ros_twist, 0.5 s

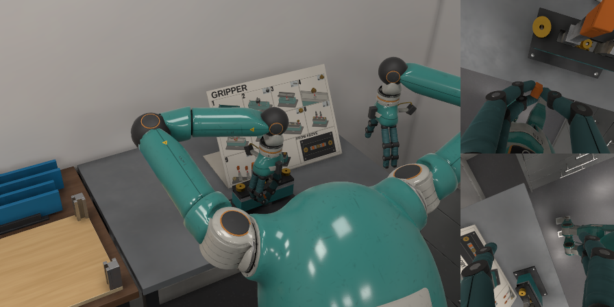R 336 -313 188, -1 0 -100, -98 18 1, 126, tips 0 -75 146, 12 74 147, -12 74 147. L 338 34 112, 0 7 -100, 34 -94 -7, 3, tips 0 12 145, 12 -11 147, -12 -5 146. Base. Camera -696 543 1060, 76 -30 -57, -37 -93 0

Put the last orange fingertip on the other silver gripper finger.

right_twist: {linear: {x: 0.000, y: 0.000, z: 0.000}, angular: {x: 0.00, y: 0.00, z: 0.00}}
right_gripper: {position: 0.126}
right_thumb: {thumb_x: 0.000, thumb_y: 0.000, thumb_z: 0.000}
right_index: {index_x: 0.000, index_y: 0.000, index_z: 0.000}
right_middle: {middle_x: 0.000, middle_y: 0.000, middle_z: 0.000}
left_twist: {linear: {x: 0.160, y: -0.119, z: 0.124}, angular: {x: 0.01, y: -0.07, z: 0.29}}
left_gripper: {position: 0.000}
left_thumb: {thumb_x: 0.000, thumb_y: -0.002, thumb_z: 0.000}
left_index: {index_x: 0.000, index_y: 0.002, index_z: 0.000}
left_middle: {middle_x: 0.000, middle_y: 0.004, middle_z: -0.002}
cmd_vel: {linear: {x: 0.000, y: 0.000}, angular: {z: 0.000}}
